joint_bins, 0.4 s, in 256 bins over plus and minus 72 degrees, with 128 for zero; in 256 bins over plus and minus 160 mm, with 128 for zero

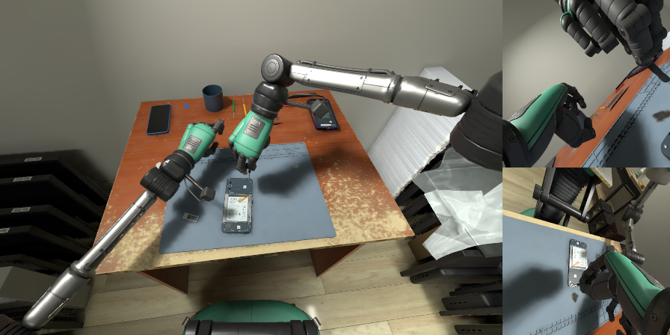R joints 93 22 -96 77 120 -79 -102, 471 -2 843, 13 6 -99, -86 51 -8, 0, tips 12 38 124, 21 48 122, 4 55 123, -9 33 67, -19 34 62. L joints 13 29 -27 104 -3 -8 22, 584 95 825, 73 -26 -63, -52 38 -76, 10, tips 17 -29 107, 18 -65 108, 6 -43 74, -10 -40 66, -21 -40 60. Torso joints 217. Base. Head 0 44. Camera 148 0 1258, 60 0 -80, 0 -100 0

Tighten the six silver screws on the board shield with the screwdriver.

127 118 129 115 125 110 101 1 128 128 128 128 128 128 128 128 128 128 128 128 128 128 128 128 128 128 128 128 128 128 27 128 128 128 128 128 128 128 128 128 128 128 128 128 128 128 128 128 128 128 128 128
